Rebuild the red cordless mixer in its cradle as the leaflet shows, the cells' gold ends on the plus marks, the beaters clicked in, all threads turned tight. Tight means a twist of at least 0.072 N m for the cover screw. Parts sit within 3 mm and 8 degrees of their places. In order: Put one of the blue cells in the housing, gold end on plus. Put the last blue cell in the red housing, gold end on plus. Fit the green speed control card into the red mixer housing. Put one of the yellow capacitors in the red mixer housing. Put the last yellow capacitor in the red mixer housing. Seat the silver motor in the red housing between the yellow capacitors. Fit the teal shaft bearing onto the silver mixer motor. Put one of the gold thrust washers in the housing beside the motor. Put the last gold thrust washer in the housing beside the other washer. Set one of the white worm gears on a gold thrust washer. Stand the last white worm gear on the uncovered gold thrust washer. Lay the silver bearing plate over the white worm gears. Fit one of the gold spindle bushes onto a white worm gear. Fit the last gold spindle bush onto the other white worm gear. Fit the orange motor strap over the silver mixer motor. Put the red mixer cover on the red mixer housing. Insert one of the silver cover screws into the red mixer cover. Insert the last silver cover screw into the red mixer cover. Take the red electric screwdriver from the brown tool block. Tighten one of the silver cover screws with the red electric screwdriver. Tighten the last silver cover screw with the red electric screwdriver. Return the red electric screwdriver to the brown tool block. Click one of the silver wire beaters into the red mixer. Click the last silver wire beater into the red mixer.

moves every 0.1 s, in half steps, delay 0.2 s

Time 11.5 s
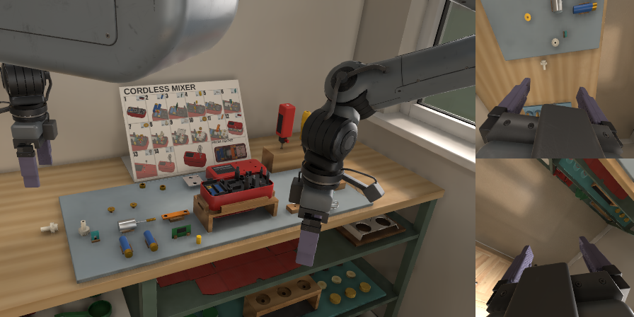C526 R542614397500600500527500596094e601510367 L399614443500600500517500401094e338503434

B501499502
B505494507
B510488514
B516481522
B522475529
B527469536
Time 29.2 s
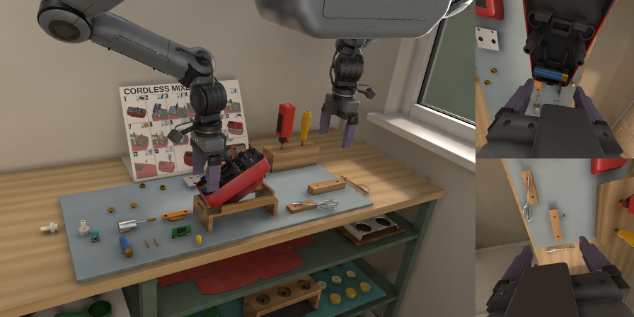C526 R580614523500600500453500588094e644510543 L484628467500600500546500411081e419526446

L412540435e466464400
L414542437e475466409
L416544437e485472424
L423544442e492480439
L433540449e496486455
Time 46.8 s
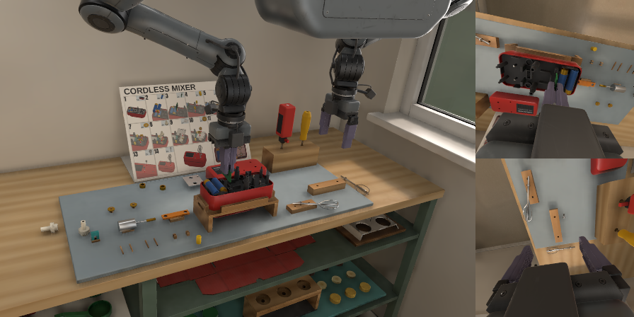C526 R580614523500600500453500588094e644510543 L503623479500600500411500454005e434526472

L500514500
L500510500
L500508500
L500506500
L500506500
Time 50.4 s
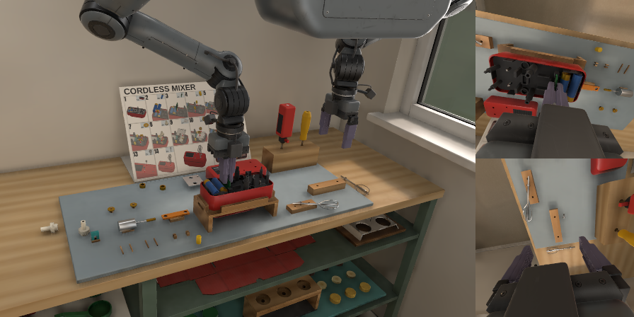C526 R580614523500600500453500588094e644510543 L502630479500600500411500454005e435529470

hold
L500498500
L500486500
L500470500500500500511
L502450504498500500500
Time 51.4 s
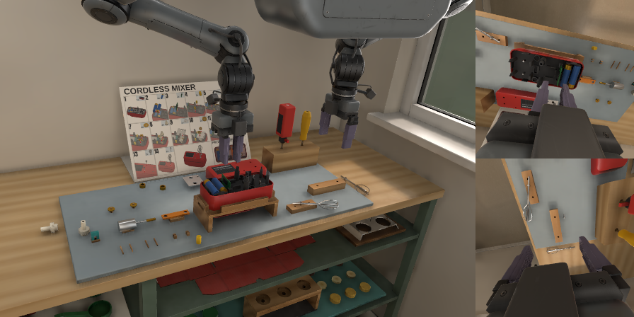C526 R580614523500600500453500588094e644510543 L506614484501600498412500452026e436519478

L551532573494492497500
L555554578494492495500
L553570574494494495500
L547576569494494495500
L538578558496494496500
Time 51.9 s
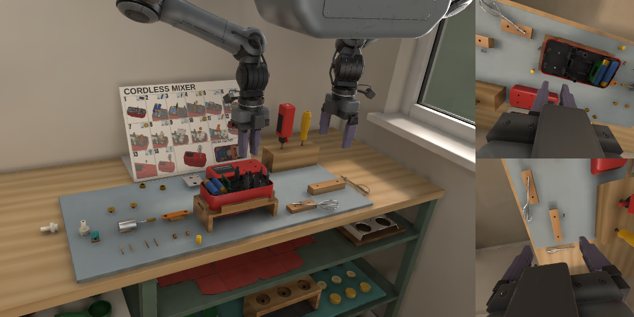C526 R580614523500600500453500588094e644510543 L519624504505600492416500446026e453524488

L529576547498494498500
L521568532498496498500
L514556521498498498500
L507538511
L504522504
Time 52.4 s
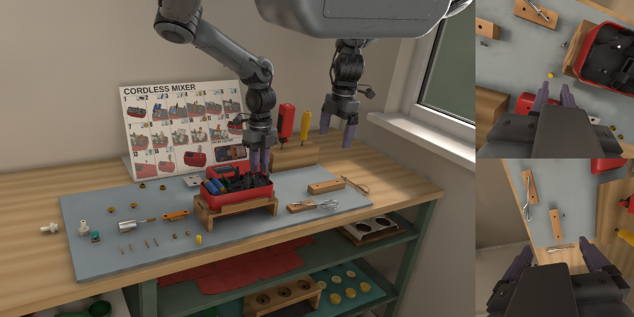C526 R580614523500600500453500588094e644510543 L527643515508599488419500442026e471533489

L500512502
hold
L500500500500498500500
hold
hold
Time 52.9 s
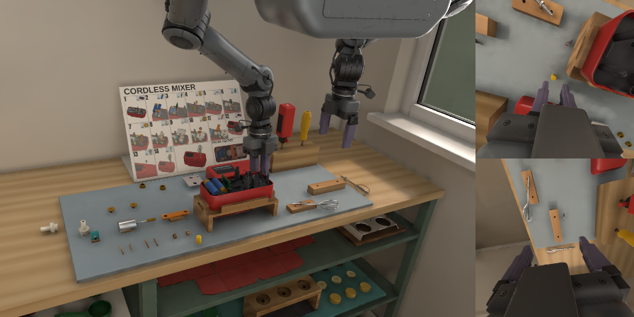C526 R580614523500600500453500588094e644510543 L528646516508599489419500442026e473535489

L500506500
L502514500
L504518500
L506520503
L502520502
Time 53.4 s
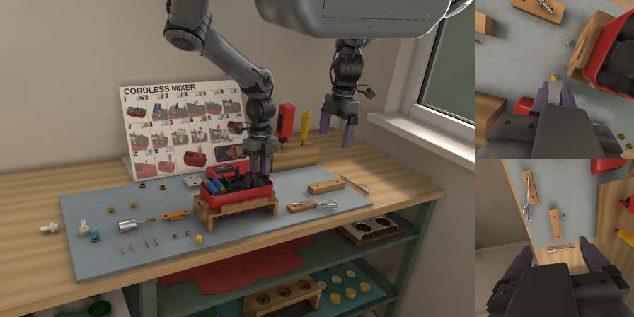C526 R580614523500600500453500588094e644510543 L528649516508599489419500441026e475536488

L502520502
L500520500
L502516500
L500512500
L500508500
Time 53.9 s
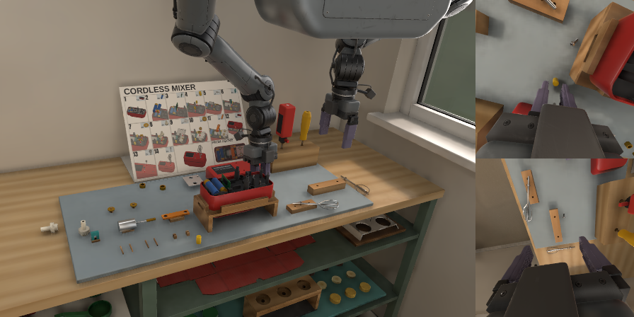C526 R580614523500600500453500588094e644510543 L529654516508599489419500441026e480538487

L500504500
hold
hold
L500500500500500500481
hold
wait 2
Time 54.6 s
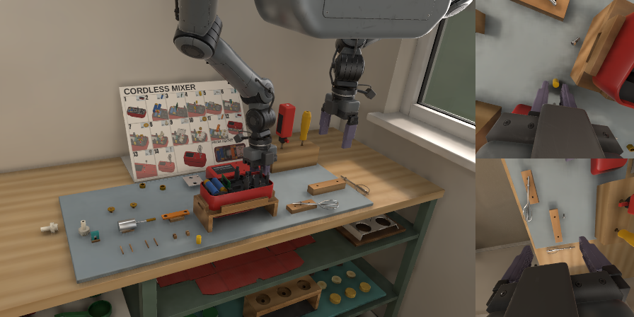C526 R580614523500600500453500588094e644510543 L529655517508599489419500441026e481539487

hold
hold
L500498500
L500488500500500500496
L500474500
L498454498500502500500
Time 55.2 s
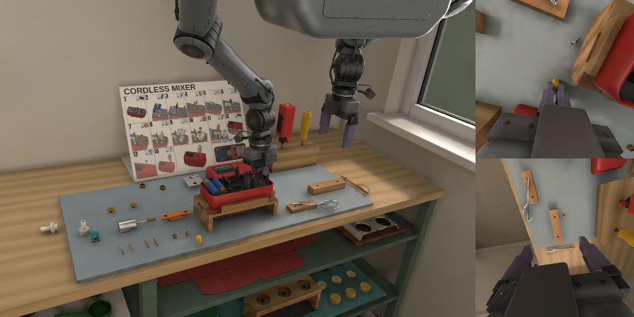C526 R580614523500600500453500588094e644510543 L529655517508599489419500441010e480538487

L496438498500506500500
L491420491500510500500
L486410481498516500500
L475412469498524500500
L466422458498530500500
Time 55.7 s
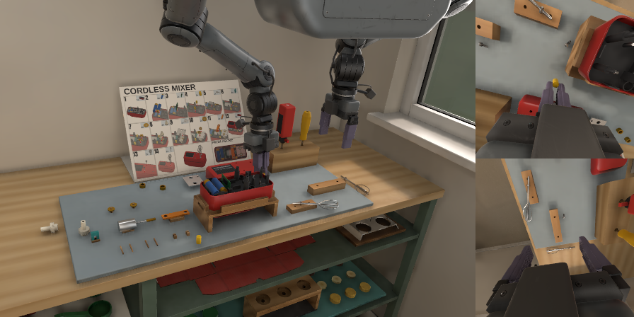C526 R580614523500600500453500588094e644510543 L527638515507599489416500446010e467530490

L459444448498534500500
L455468443498536500500
L459488446498534500500
L466500456500530500500
L477510470500524500500
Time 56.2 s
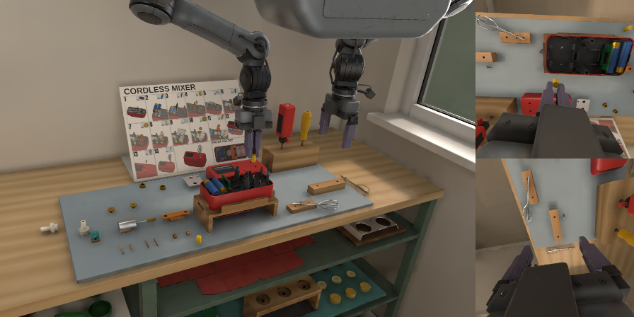C526 R580614523500600500453500588094e644510543 L517622502504599487404500474010e452521488

L486514482500518500500
L493516491
L498514498
L500510500
hold
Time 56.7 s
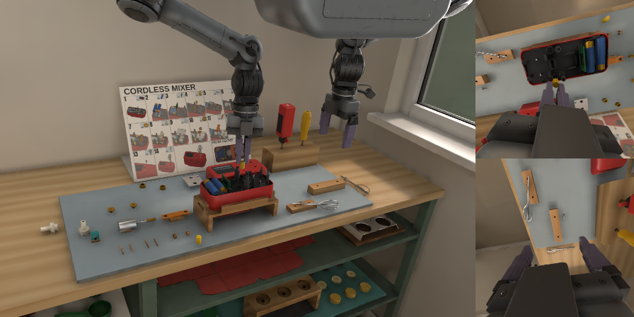C526 R580614523500600500453500588094e644510543 L512625496502599486401500490010e450522487

hold
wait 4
L500504502
L500510504
L502514502
L502512502
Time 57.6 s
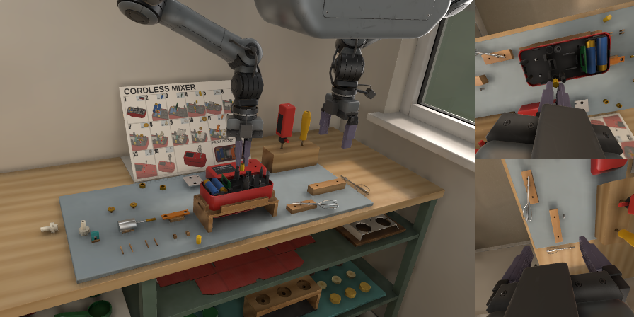C526 R580614523500600500453500588094e644510543 L512627497502599486401500490010e450523487

L500510502
L500508500
L500506496
L500504496
hold
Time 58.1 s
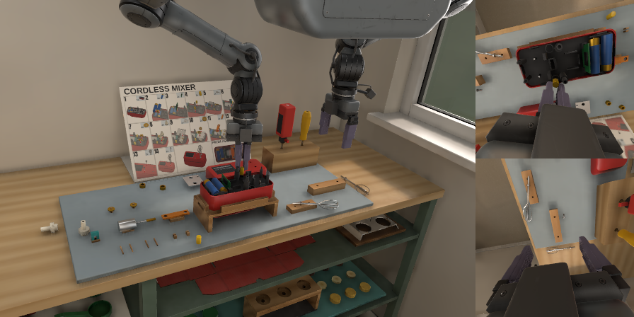C526 R580614523500600500453500588094e644510543 L513630497502599486401500490010e451524486

L500502498
L502504498
L500504500
L500504500
L500506500
